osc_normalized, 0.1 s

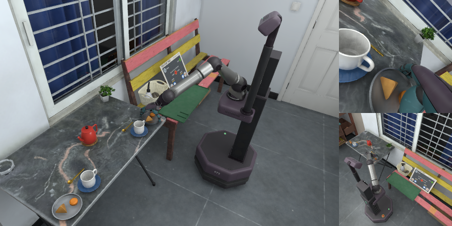R 499 524 764, 0 0 -100, 100 9 0, 96, tips 16 -23 117, 21 117 118, 4 117 120, -12 113 118, -28 108 100. Base. Camera -124 1572 1771, 33 -71 -62, -88 -46 7

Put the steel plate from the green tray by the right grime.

[-0.002, 0.001, -0.014, 0.000, 0.000, 0.000, -1.00, 0.000, 0.000, 0.000, 0.000, 0.000, 0.000, 0.000, 0.000, 0.000, 0.000, 0.000, 0.000, 0.000, 0.000, 0.000, 0.000, 0.000, 0.000]
